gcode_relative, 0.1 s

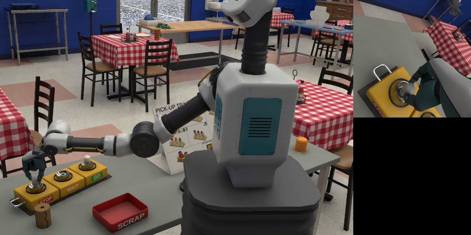R 667 -322 98, 0 0 -100, 93 -37 0, 10, tips 16 29 124, 16 65 125, 6 45 69, -10 41 62, -21 41 56. Base. Camera 265 963 854, -8 -93 -37, -100 7 4

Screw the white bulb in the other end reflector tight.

G91 G1 X0.0 Y0.0 Z0.0 A0.0 B0.0 C0.0 S17.4
M100 (thumb) -1.3 -0.3 -0.1
